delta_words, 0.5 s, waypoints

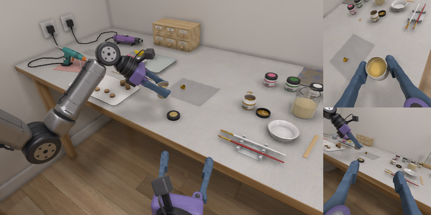R 32 378 305, 23 0 97, 97 0 -23, 78. L -13 391 627, 76 65 6, 9 0 -100, 40. Camera 490, -3 60 80, 100 5 0

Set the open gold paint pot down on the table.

R left 1 down 1 tipaway 0 L left 35 down 51 away 67 ccw 7 close 10
